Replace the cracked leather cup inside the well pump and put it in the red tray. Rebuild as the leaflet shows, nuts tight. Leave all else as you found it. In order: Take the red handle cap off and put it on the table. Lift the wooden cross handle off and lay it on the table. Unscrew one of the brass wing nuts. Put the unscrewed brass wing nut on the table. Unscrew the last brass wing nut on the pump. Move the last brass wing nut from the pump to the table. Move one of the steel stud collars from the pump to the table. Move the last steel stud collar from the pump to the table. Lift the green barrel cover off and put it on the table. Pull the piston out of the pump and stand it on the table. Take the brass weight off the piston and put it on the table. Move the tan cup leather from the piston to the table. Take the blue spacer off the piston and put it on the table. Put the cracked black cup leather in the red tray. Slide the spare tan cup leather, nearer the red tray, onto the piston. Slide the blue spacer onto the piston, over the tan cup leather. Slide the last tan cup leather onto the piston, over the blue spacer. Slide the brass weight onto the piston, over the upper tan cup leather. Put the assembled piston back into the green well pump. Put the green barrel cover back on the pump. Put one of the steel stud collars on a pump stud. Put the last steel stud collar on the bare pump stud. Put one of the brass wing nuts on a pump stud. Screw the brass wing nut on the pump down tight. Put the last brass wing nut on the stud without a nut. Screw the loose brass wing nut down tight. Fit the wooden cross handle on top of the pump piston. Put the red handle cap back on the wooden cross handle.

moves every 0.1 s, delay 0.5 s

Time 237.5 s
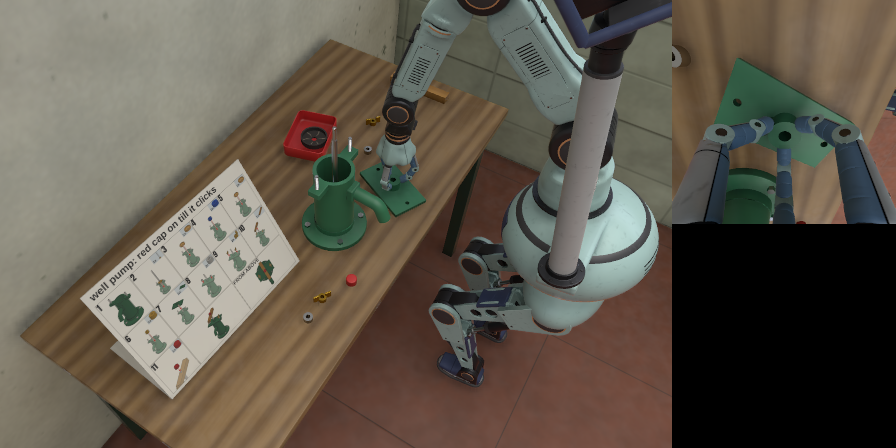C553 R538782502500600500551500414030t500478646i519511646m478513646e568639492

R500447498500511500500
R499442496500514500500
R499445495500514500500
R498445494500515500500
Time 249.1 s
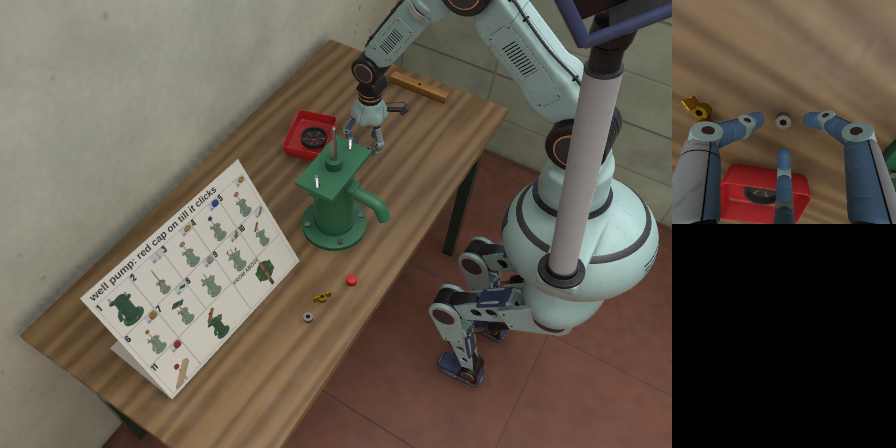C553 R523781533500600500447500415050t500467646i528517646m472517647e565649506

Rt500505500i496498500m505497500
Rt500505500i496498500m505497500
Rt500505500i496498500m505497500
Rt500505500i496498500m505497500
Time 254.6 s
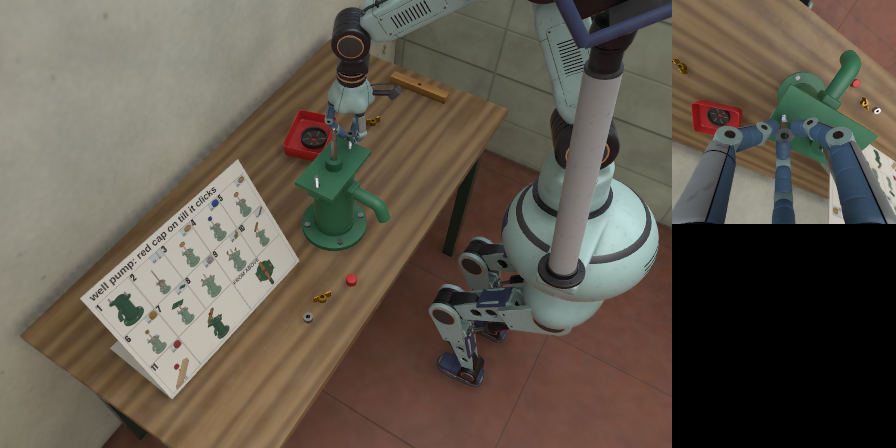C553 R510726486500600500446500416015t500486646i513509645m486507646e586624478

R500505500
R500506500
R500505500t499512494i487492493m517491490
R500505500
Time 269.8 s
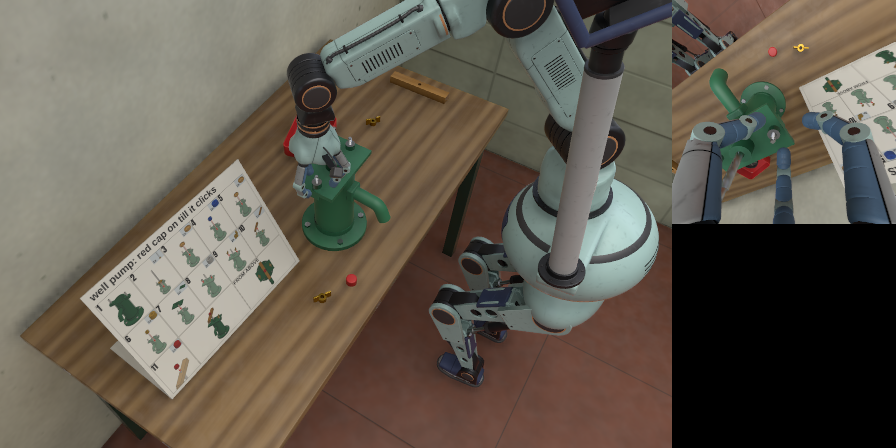C553 R492723442500600501400500505049t500468647i528516647m472516646e570632463

R502549482
R501549486499501500500
R501551489
R501547493
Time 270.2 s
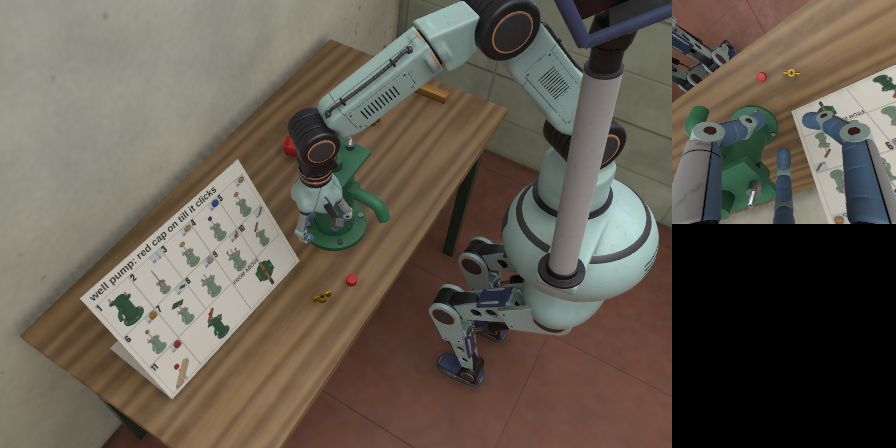C553 R493743426500600500400500507049t500468647i528516647m472516646e563639456

R501538496
R500527499500501501500
R500517500
R500509500
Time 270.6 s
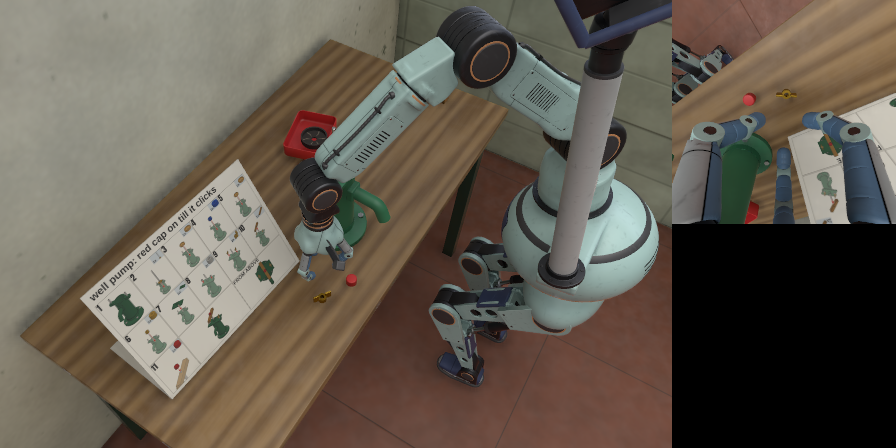C553 R494762420500600500400500508049t500468647i528516647m472516646e555649450

hold
hold
R500500500
hold
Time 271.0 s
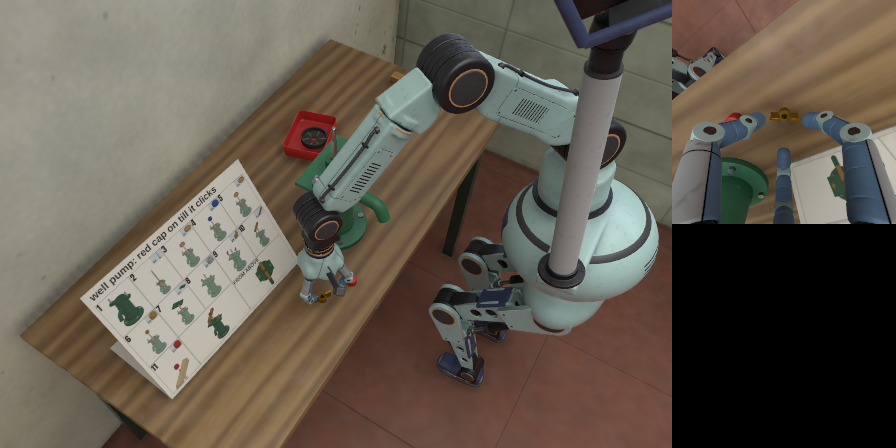C553 R494777418500600500400500508049t500468647i528516647m472516646e550656447

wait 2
R500510499500501500500t500505500i495497500m504498500
R500519499500503500500
R499520500t500505500i495497500m504498500
R500516500t500505500i495497500m504498500
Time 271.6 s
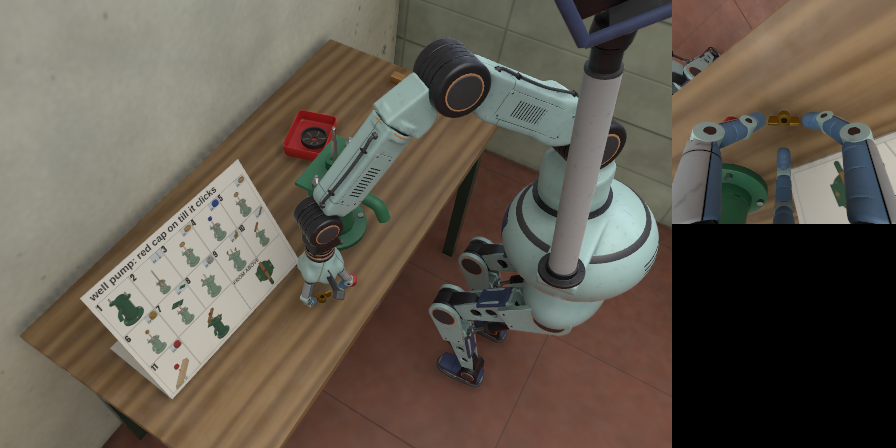C553 R494779418500600500400500508049t500468647i528516647m472516646e550657447

R500508500t500505500i495497500m504498500
Rt500505500i495497500m504498500
Rt500505500i495497500m504498500
Rt500505500i495497500m504498500
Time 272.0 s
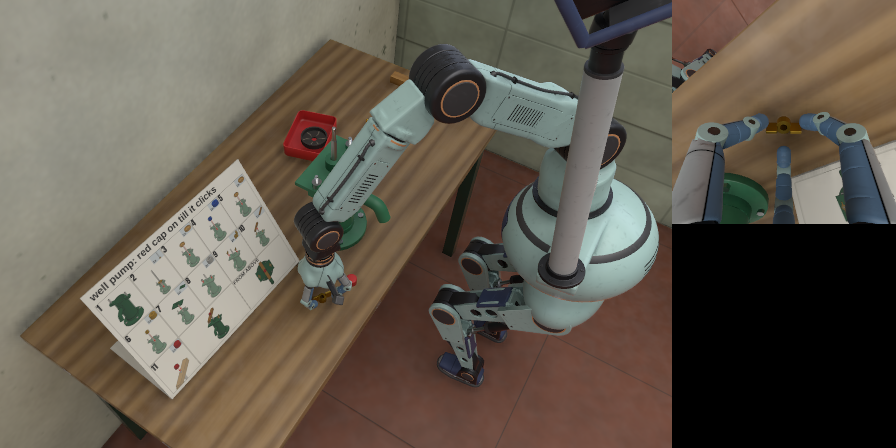C553 R494785418500600500401500511040t500472647i523514647m475514646e547661446

Rt500505500i495497500m504498500
Rt500505500i495497500m504498500
Rt500505500i495497500m504498500
Rt500505500i495497500m504498500
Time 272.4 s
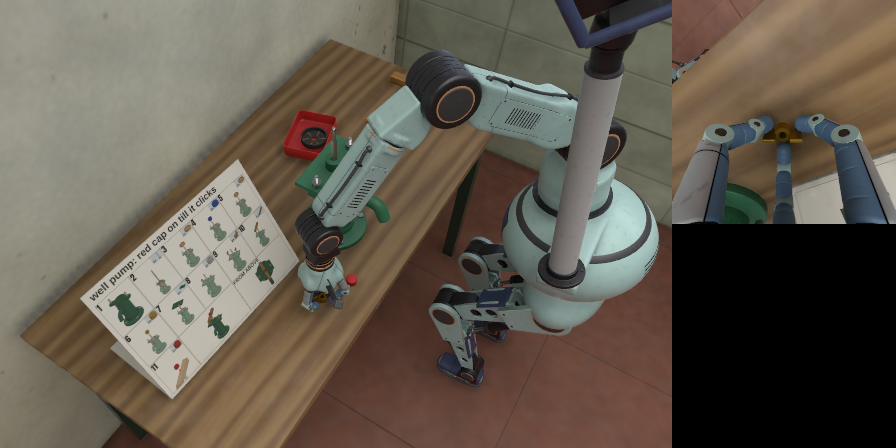C553 R493787418499600500401499511028t500479647i519511647m479512646e547662446

Rt500501500i495497500m500499500
Rt500504498i494496497m506496497
Rt500509495i488493492m512493493
Rt500514493i484491489m517491490
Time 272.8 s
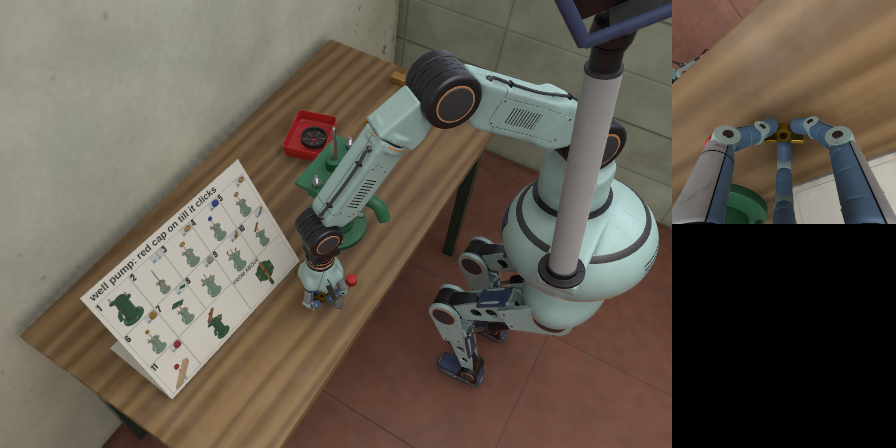C553 R493787418499600500401499511018t500485647i514508647m484510647e547662446

hold
hold
Rt500512494
hold
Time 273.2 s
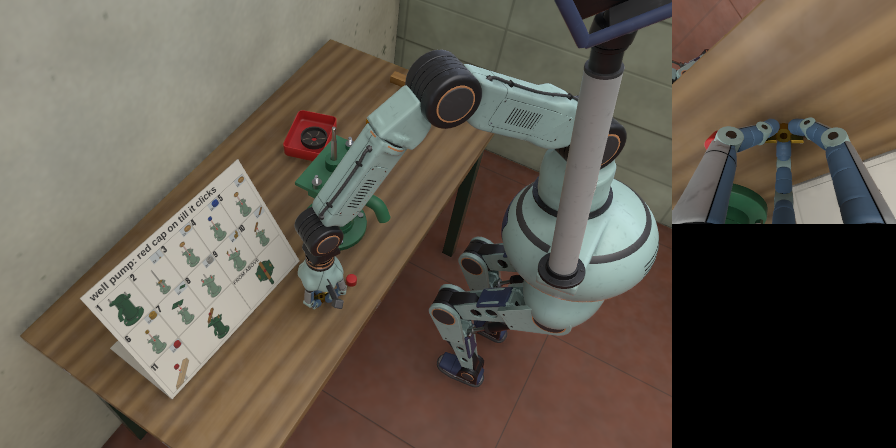C553 R493787418499600500401499511014t500486647i512507647m485509646e547662446

hold
R500490500
R500479500
R498465499
R496456497500499500500
R494452497
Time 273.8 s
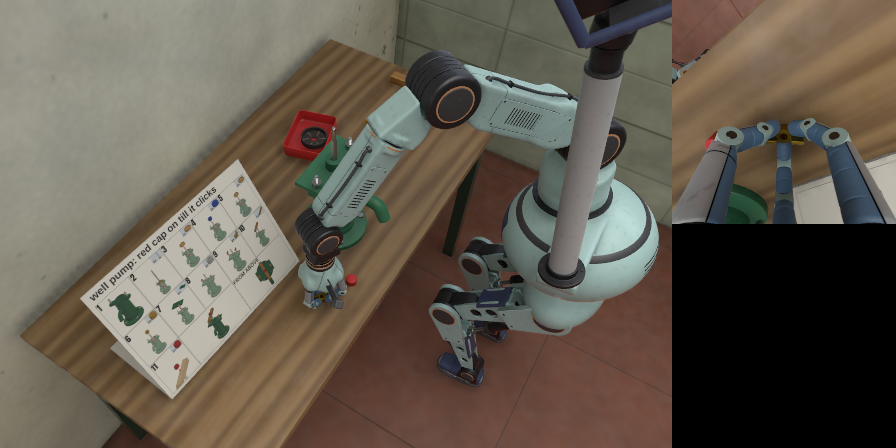C553 R494787418500600500401500511013t500487646i511507646m485509646e547662446

R491451498500499499500
R490450501500499499500
R490451504500499500500i486490491m515491492
R491452510500499500500
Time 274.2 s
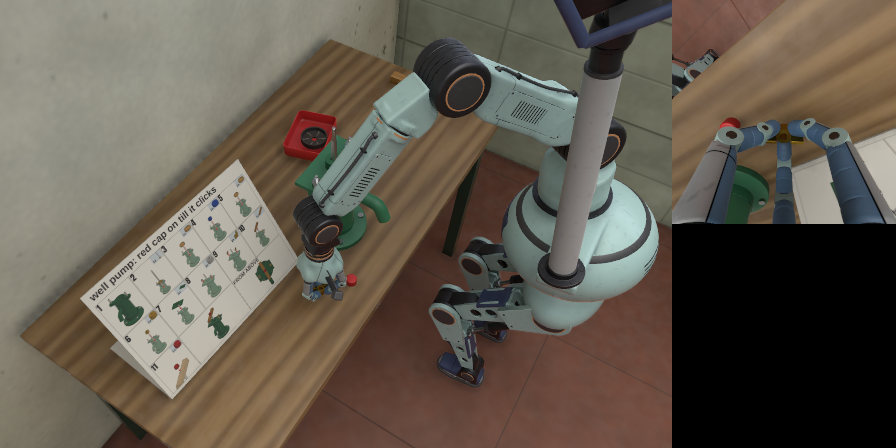C553 R493773417499600500401499510013t500486646i511507646m485509646e552654448

R493455516
R495458524501499500500
R497461531501498500500
R501467537
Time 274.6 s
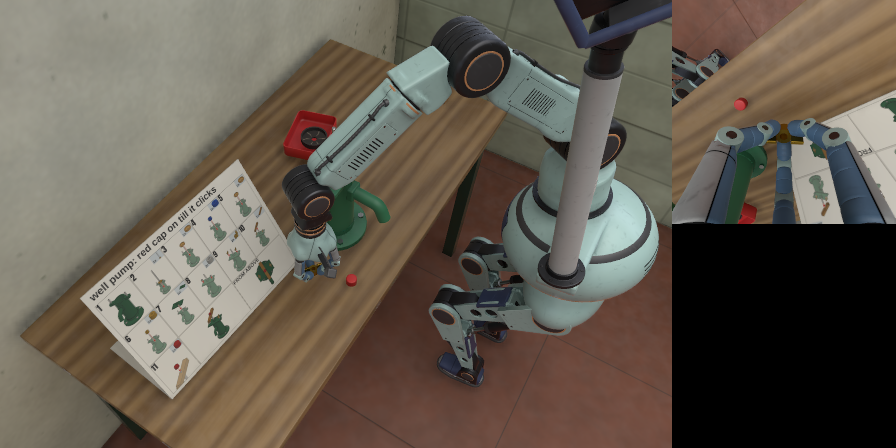C553 R489751418500600499400500509013t500486646i511507646m485509646e557646450

R504473541500499499500
R506479544
R507484544500499500500
R508489538
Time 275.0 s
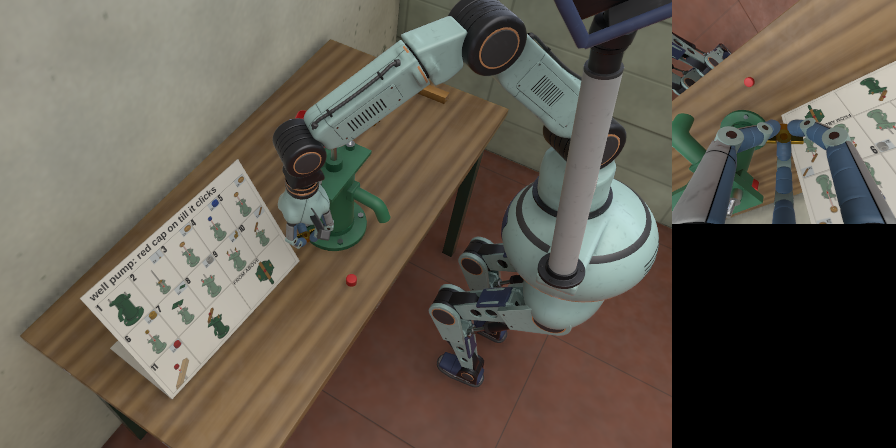C553 R487732428500600500400500507013t500486646i512507646m485509646e563639457

R507493529501499500500
R505497519
R503499511
R501500505
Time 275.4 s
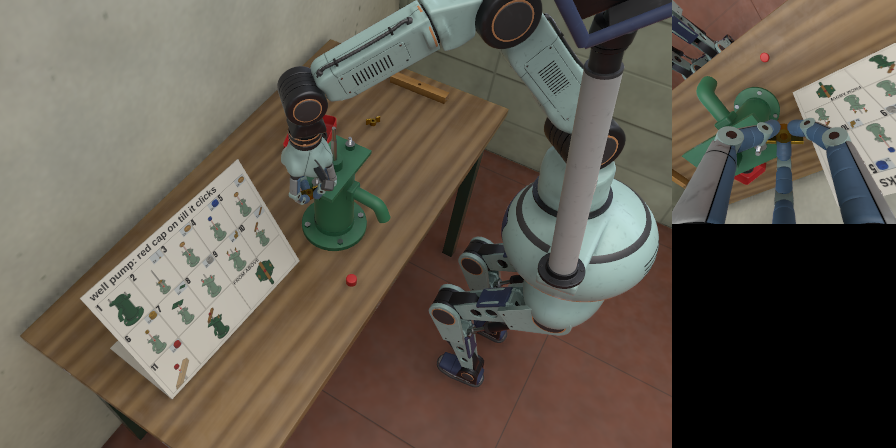C553 R489722447500600499400500505013t500486646i512507646m485509646e570633466

hold
hold
R500500500
hold
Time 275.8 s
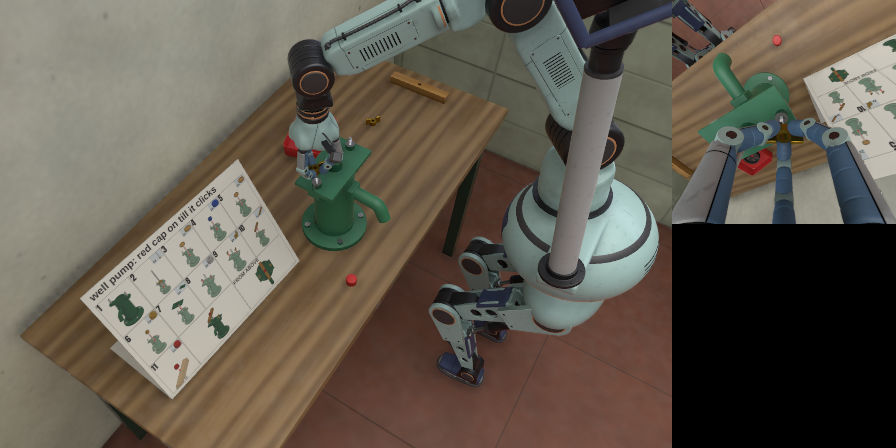C553 R492720456500600500400500504013t500486646i512507646m485509646e573630469

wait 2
R500501500
R500503500
R500505500
R500506500
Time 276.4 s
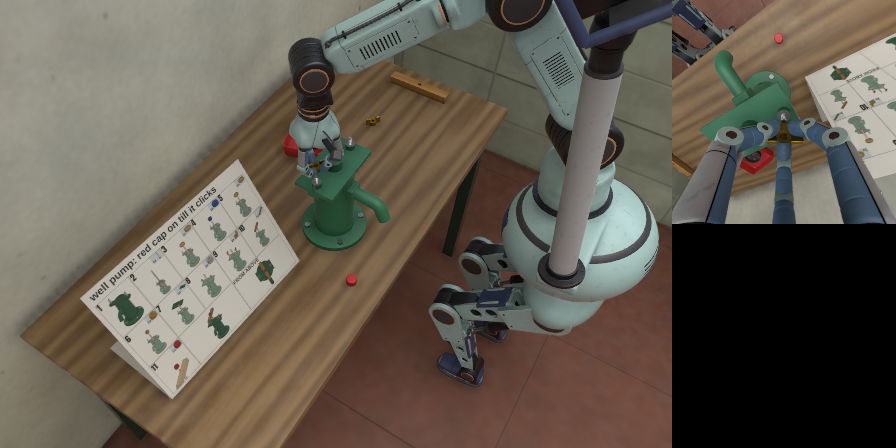C553 R492720457500600500400500504013t500486646i512507646m485509646e573630469

R500506500
R500505500
R500505500
R501505500
R501506500
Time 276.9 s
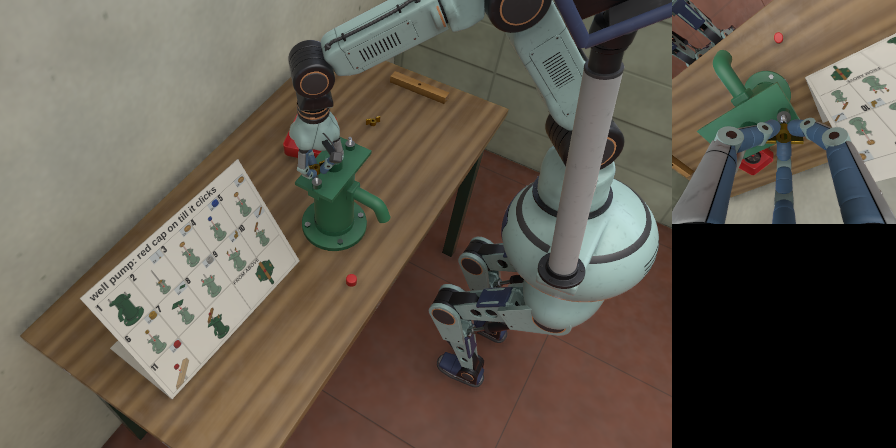C553 R492722457500600500400500504013t500486646i512507646m485509646e573631469

R500505500
R500505500
R500506500
R500506499
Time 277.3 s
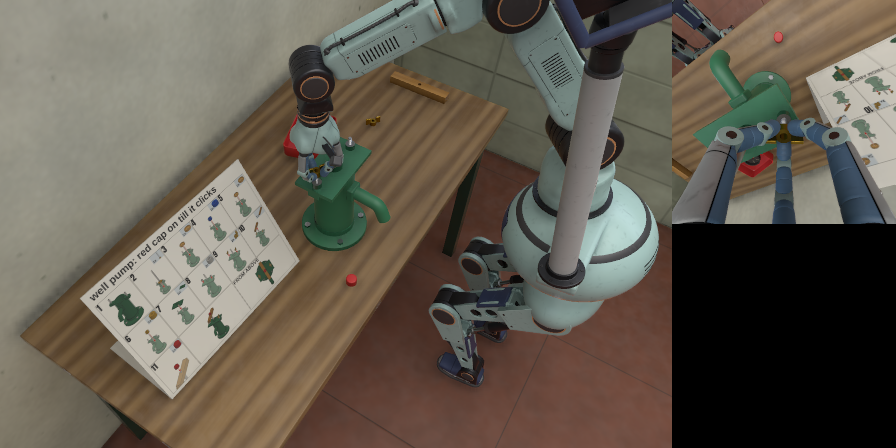C553 R492725457500600500400500504013t500486646i512507646m485509646e572631469

R500505499
R500504499
hold
hold
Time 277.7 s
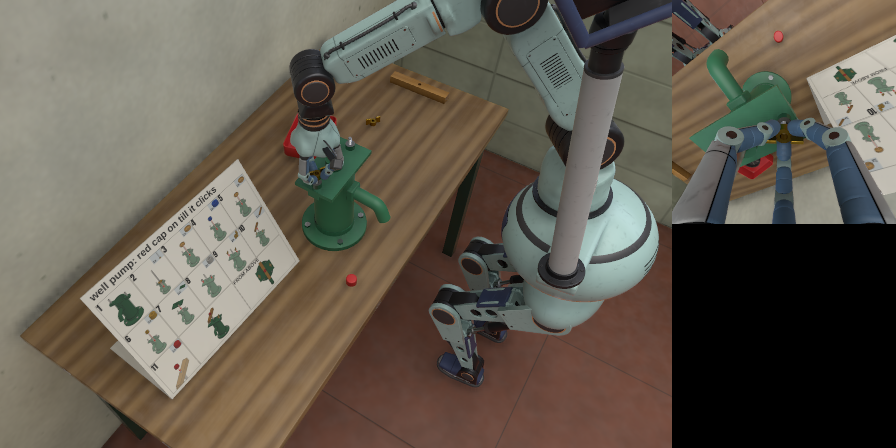C553 R492727457500600500400500504013t500486646i511507646m485509646e571632469

R501500499
hold
Rt500506497i493495496m508495496
Rt500499500i500499500m501500500
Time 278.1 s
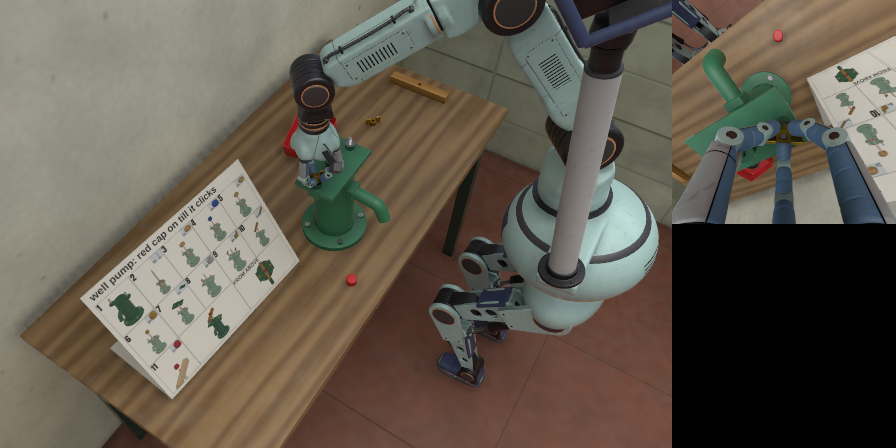C553 R492729457500600500400500505013t500486646i511507646m485509646e571632469

Rt500498500i502501500m498501500
Rt500496500i504502500m497502500
Rt500489500i510505500m492505500
Rt500485500i514507500m487508499
Ri511506500m490506500
Rt500494500m497502500
hold
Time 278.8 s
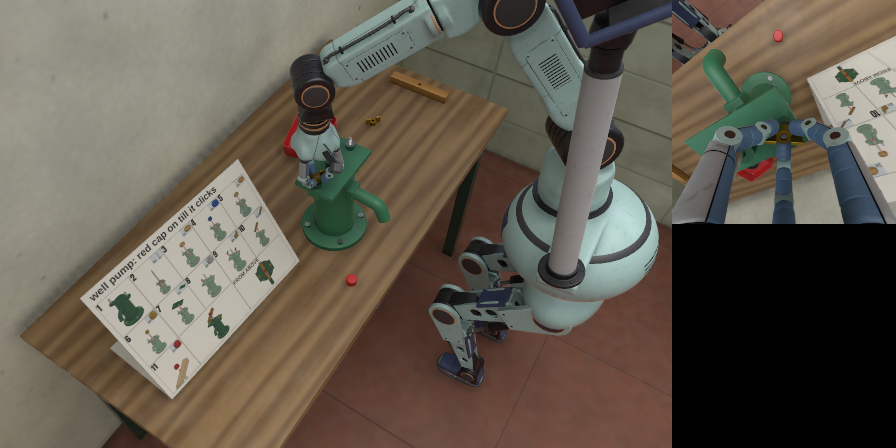C553 R492729457500600500400500504019t500484646i513508646m482510647e571632469

hold
R500495500m501499500
R500485500
R501481496
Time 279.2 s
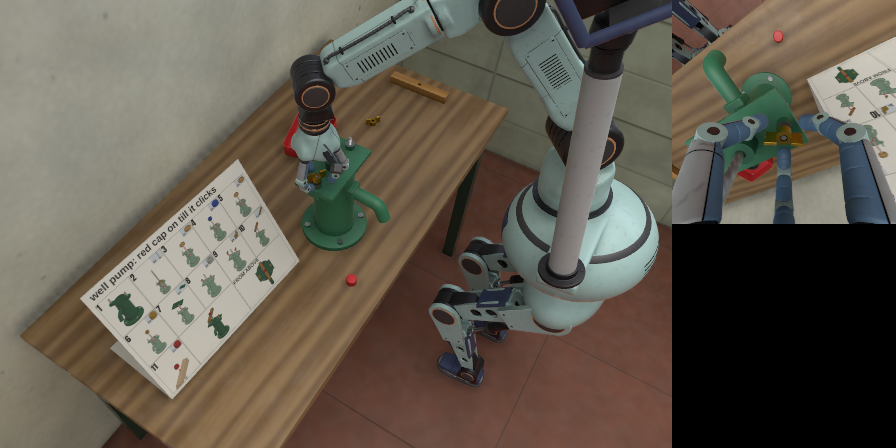C553 R492729457500600500400500504046t500470646i526515646m472517646e571632469

R502485489
R504492481
R506498474
R506504477
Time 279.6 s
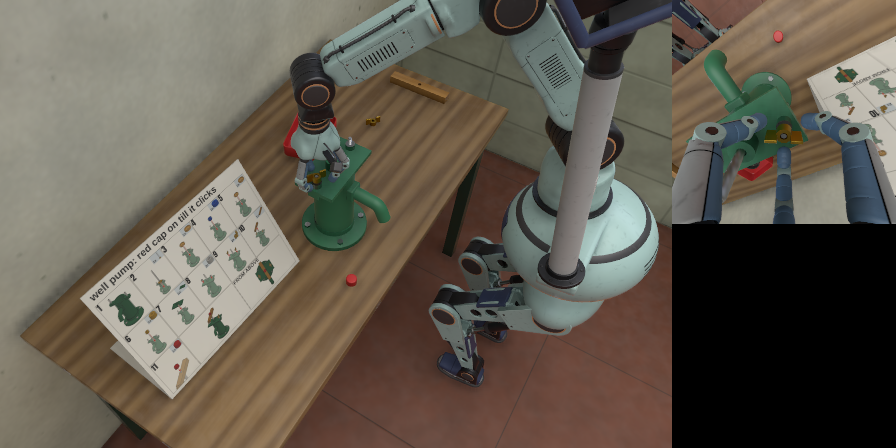C553 R492726457500600500400500504045t500469647i526515646m473515646e572631469

R504511487
R498512496
R490506501
R486501510
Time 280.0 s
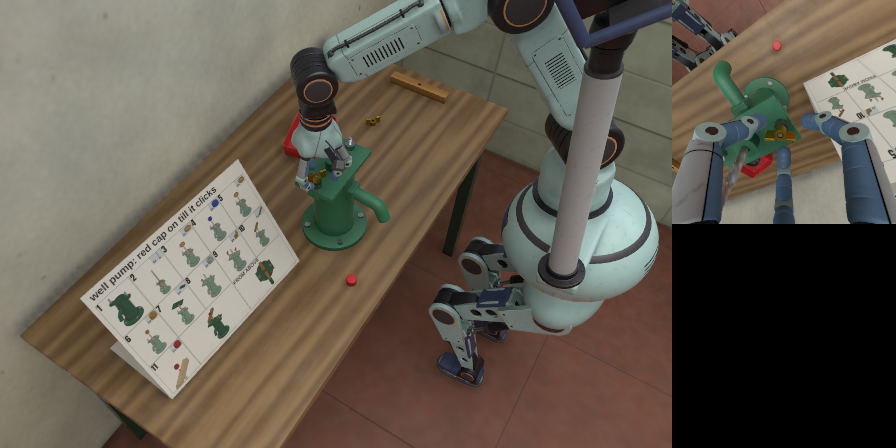C553 R494722449500600500400500504045t500469647i526515646m473515646e573630467

R489500523
R501501528
R518501522m498502501
R528500506m497501501
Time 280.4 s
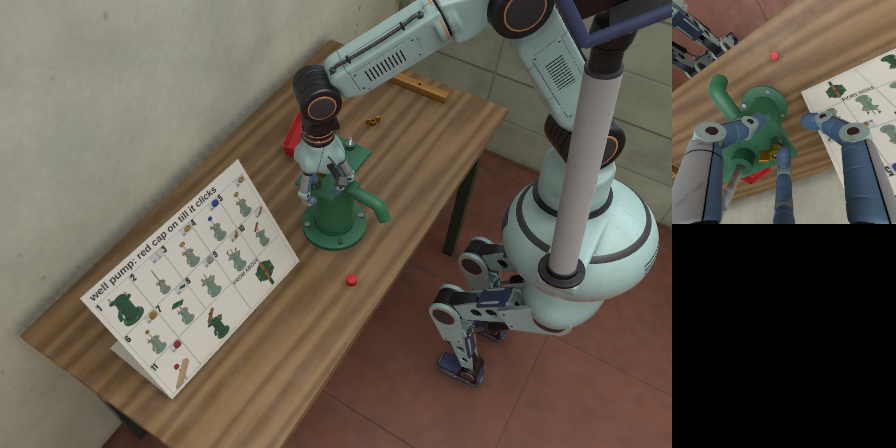C553 R493725446500600500400500504045t500469647i526515646m473515646e571632465

R528499488500500500500
R514500475
R495501471m500497500
R480501480
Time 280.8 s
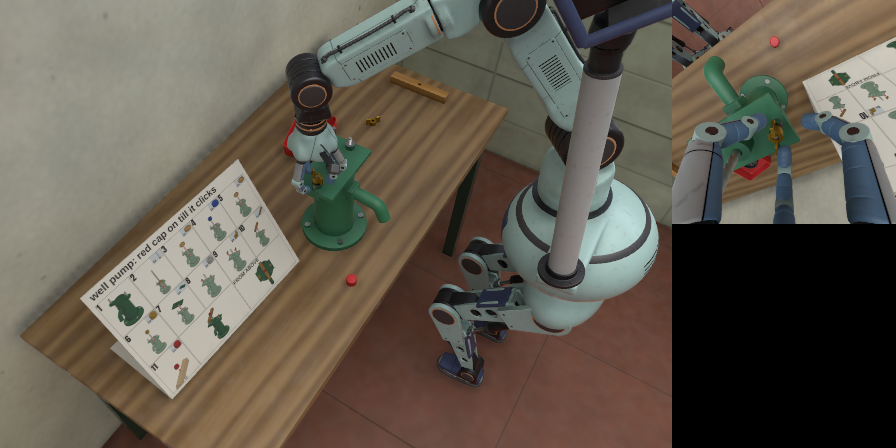C553 R493726455500600500400500504044t500469647i526515646m476516646e573631469

R470501496m503499499
R475501513m504501499
R488501527
R506500529m500503501
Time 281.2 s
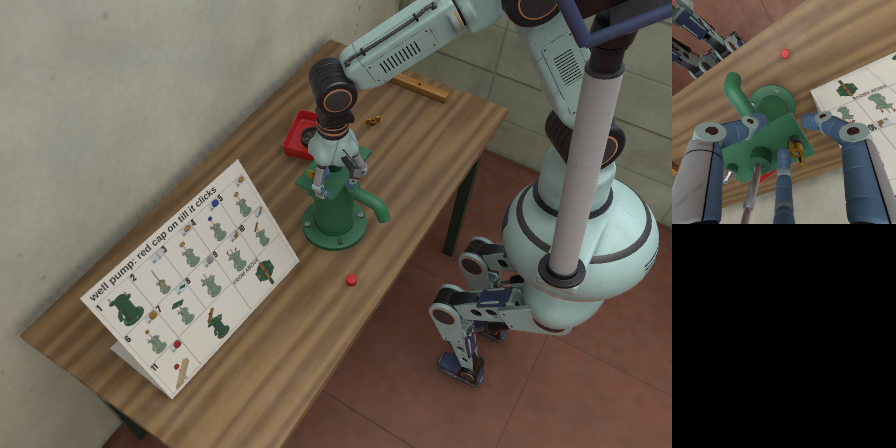C553 R499726447500600500400500504047t500469647i526515646m470516647e576628467

R523500520
R529500502
R524500483m497499501
R510500473
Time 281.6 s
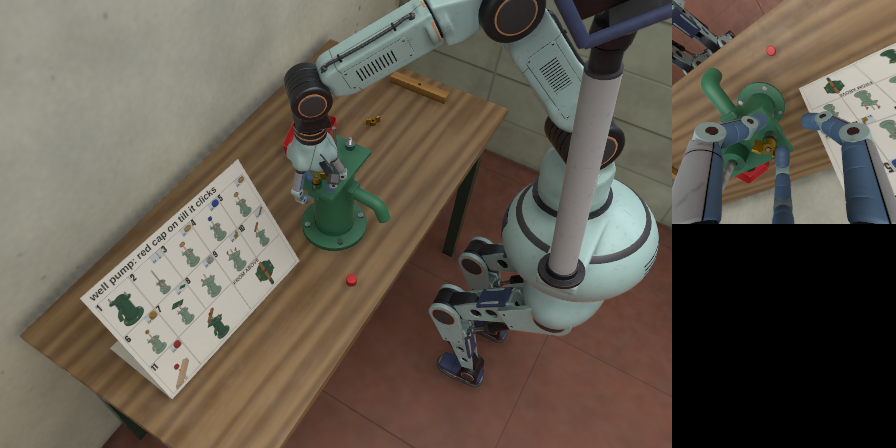C553 R490726451500600500400500505043t500469647i526515646m476514646e570633467

R490501472m500497499
R476501483m502498499
R470501501m503499499
R477501518
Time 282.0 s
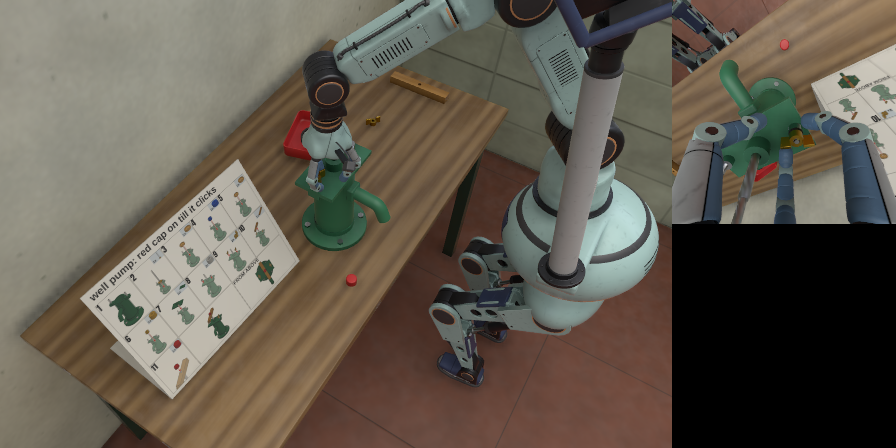C553 R500726452499600500400499504046t500469647i526515646m473518647e577628469

R493501529m501503500
R511500527
R526500515m498502501
R529500497m497501501
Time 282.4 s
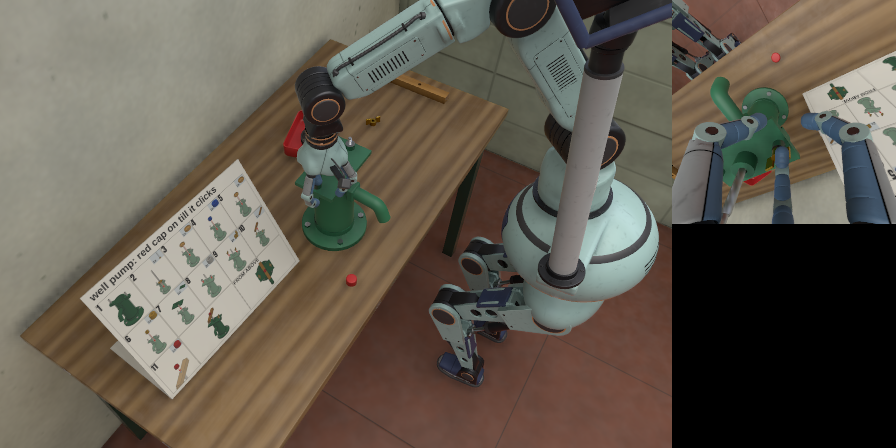C553 R491726447500600500400500505044t500469647i526515646m474512646e571632465

R521500479m497499500
R504500472m499497500
R486501474
R474501487m502498499
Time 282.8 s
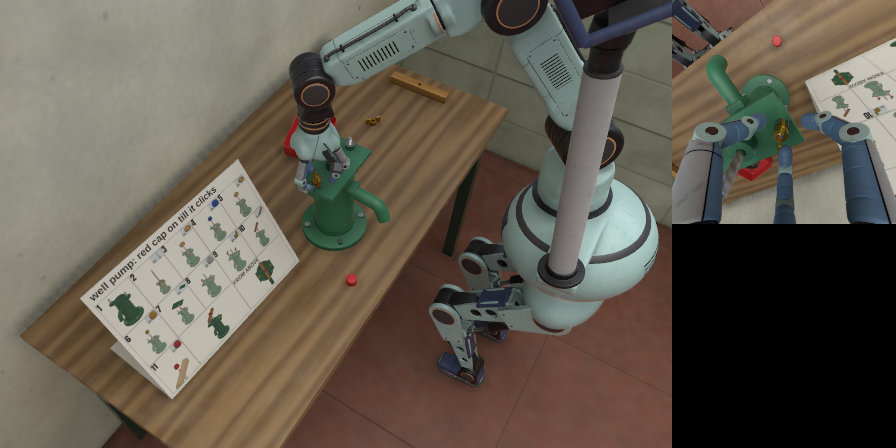C553 R495726455500600500400500504044t500469647i526515646m476517646e574630469

R470501506m503500499
R481501521m502501500
R500502529m501503500
R513502524m499503501
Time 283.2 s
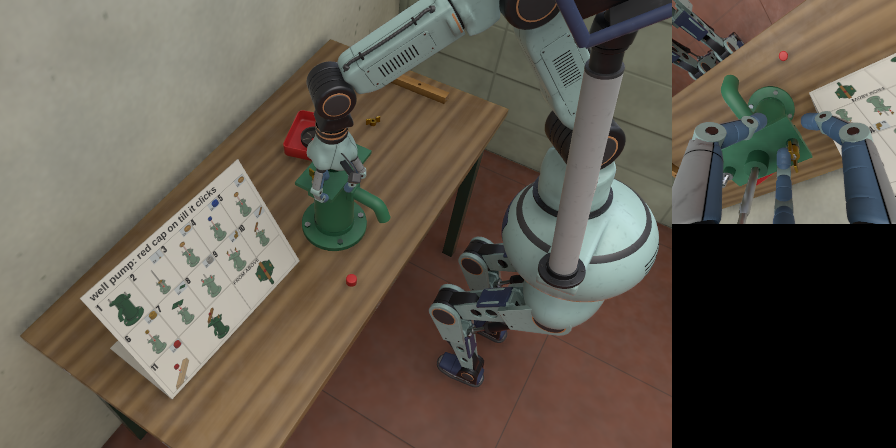C553 R498726446500600500400500505047t500469647i526515646m470515647e575629466

R520502511
R518501500
R513501495m497498501
R507501495
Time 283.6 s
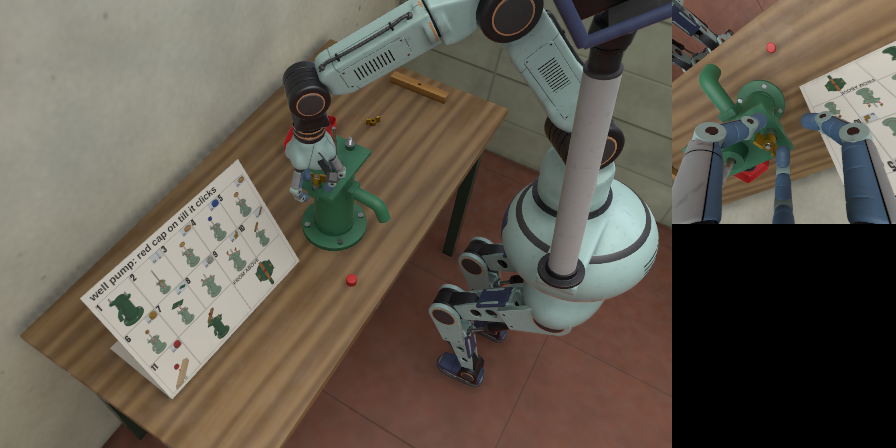C553 R491727452500600500400500504043t500469647i526515646m476514646e570633467

Rm499496500
Rm501496499
hold
Rm502497499
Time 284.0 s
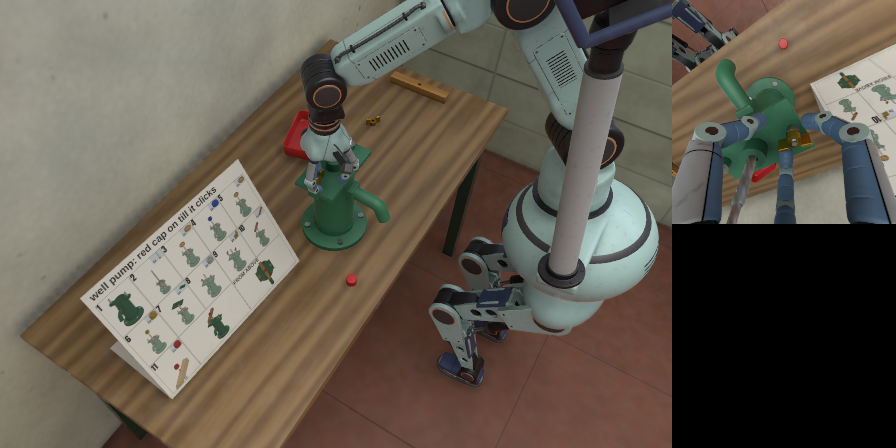C553 R498727454500600500400500504046t500469647i526515646m473518647e575629469

Rm503497499
hold
R501500498
R503501496m503498499
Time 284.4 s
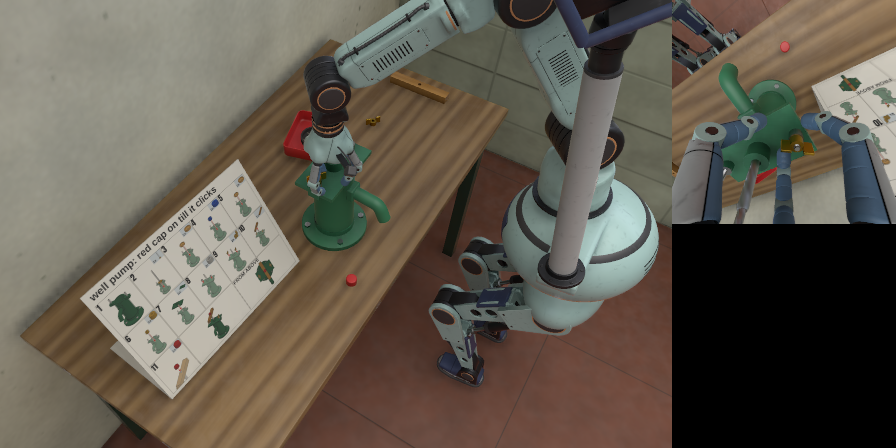C553 R498728454500600500400500504046t500469647i526515646m471516647e576629469

R503501495
R503500495m504498499
R502500495
R501500494
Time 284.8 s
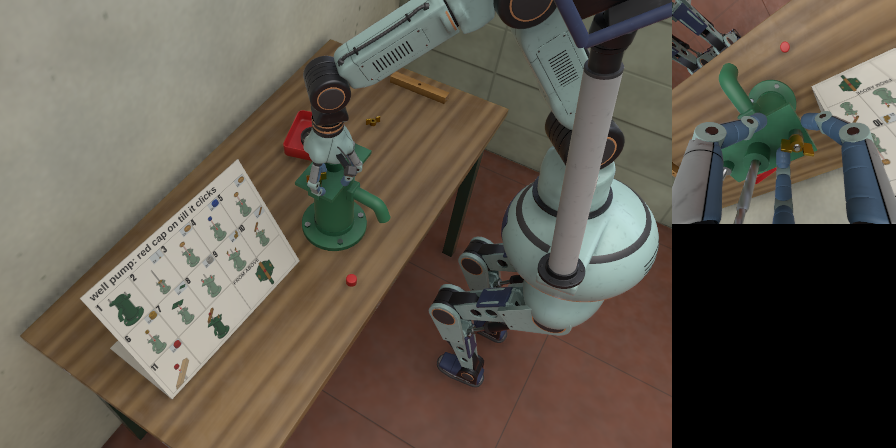C553 R499728453500600500400500504046t500469647i526515646m472515647e576629469

R500500494
R500500494
R500500494m505499498
R499500494m506499498
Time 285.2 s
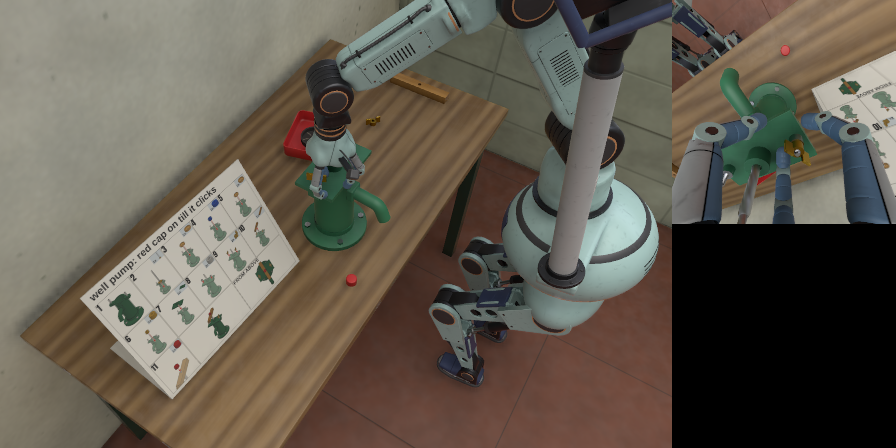C553 R500728451500600500400500504046t500469647i526515646m472515647e576628468

R497500493m508499498
R496500493
R496500494m511500498
R496500494m512500498
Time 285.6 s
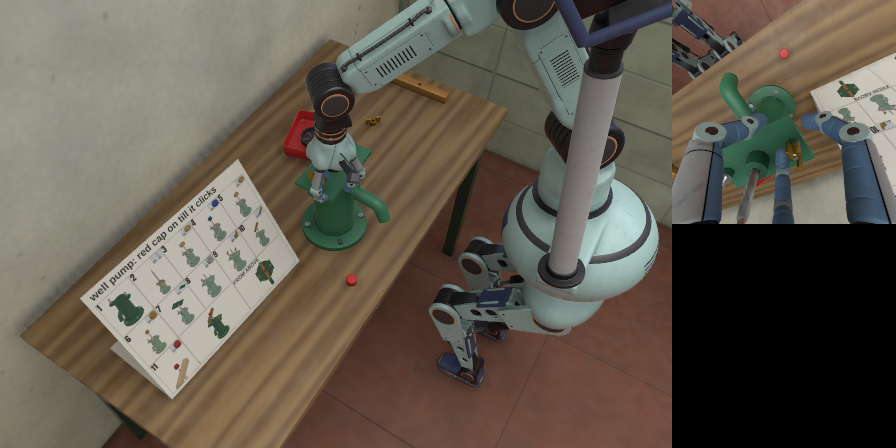C553 R500728449500600500400500505047t500469647i526515646m470515647e576628467

R495500494
R493500495m514501497
R501500499m516502497
Rm518504497
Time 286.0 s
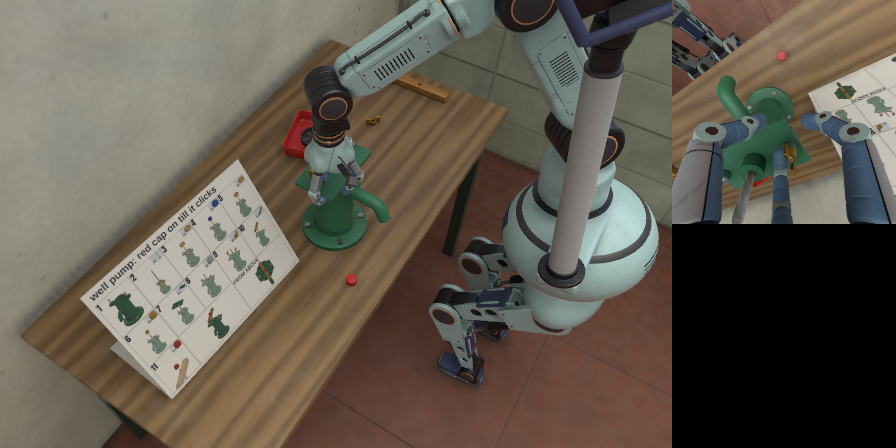C553 R499728447500600500400500505048t500469647i526515646m467512647e575629466

Rm518504496
Rm518503496
Rm519503496
R499500497m519504496
